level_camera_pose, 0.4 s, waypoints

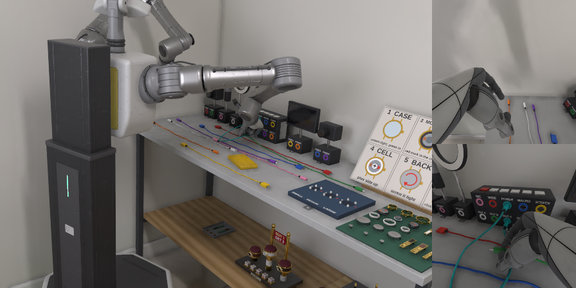R 164 622 1995, -36 82 45, 78 0 63, 0, tips 17 37 123, 19 59 124, 7 48 69, -11 45 62. L -183 398 2041, 33 82 48, 82 0 -57, 17, tips 16 -27 122, 18 -74 123, 7 -47 80, -11 -44 71. Base. Camera 655, 2 32 95, 100 -6 0
R541656749464582545578500563000t500500500i500500500m500500500r500500500 L454600760533582548582500443017t500500500i500500500m500500500r500500500 B500500500

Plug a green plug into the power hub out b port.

R550655738t501507498i501494497r500499500 L454600760533582548582500443016t500501500
